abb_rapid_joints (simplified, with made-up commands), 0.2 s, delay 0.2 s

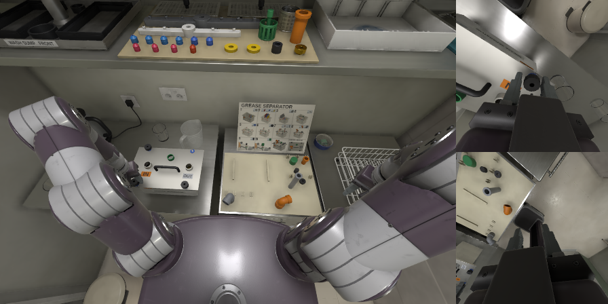R joints 53 -12 31 119 0 43 -9, 218 -396 357, 0 0 -100, -70 -71 0, 42. L joints 41 25 36 99 0 19 162, 322 419 184, 0 1 -100, -38 92 0, 41. Torso joints 939. Base. Camera 12 3 902, 56 2 -83, 3 -100 0
T_ROB_R: MoveAbsJ [53.0,-11.7,30.5,118.7,0.2,42.6,-8.6], v10, fine, tool0;
T_ROB_R: g_MoveTo 41.9;
T_ROB_L: MoveAbsJ [41.3,25.1,36.2,99.2,-0.4,19.2,161.6], v10, fine, tool0;
T_ROB_L: g_MoveTo 40.9;
Set_torso [938.7];
Set_base [0.0,0.0,0.0];

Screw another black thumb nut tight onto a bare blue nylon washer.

T_ROB_R: MoveAbsJ [53.0,-11.7,30.5,118.6,0.2,42.6,-8.6], v10, fine, tool0;
T_ROB_L: MoveAbsJ [41.4,24.9,36.4,99.5,0.6,18.5,160.6], v10, fine, tool0;
T_ROB_L: g_MoveTo 0.9;
Set_base [0.0,-0.1,0.0];
